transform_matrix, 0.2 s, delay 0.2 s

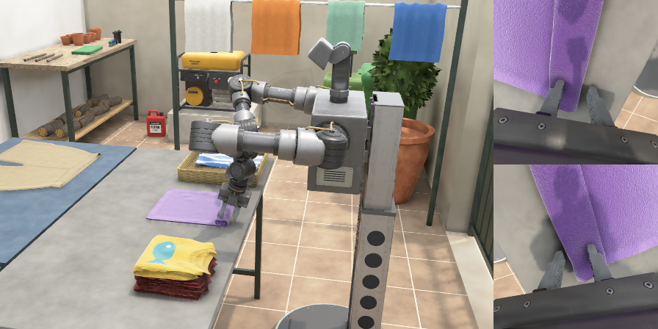R 435 -96 22, 26 5 -96, 96 -1 26, 38. L 418 96 22, 26 -5 -96, -97 -1 -26, 38. Base. Camera 62 1799 923, 16 -92 -37, -98 -17 1
right matrix: 0.002 0.965 0.263 0.435 0.999 -0.015 0.046 -0.096 0.049 0.262 -0.964 0.022; gripper: 0.038
left matrix: 0.000 -0.966 0.260 0.418 -0.999 -0.013 -0.048 0.096 0.050 -0.260 -0.964 0.022; gripper: 0.038
base: 0.000 0.000 0.000

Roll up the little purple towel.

right matrix: 0.007 0.891 0.454 0.433 0.998 -0.032 0.047 -0.096 0.056 0.453 -0.890 0.020; gripper: 0.018
left matrix: 0.000 -0.891 0.454 0.414 -0.999 -0.023 -0.044 0.095 0.050 -0.454 -0.890 0.020; gripper: 0.018
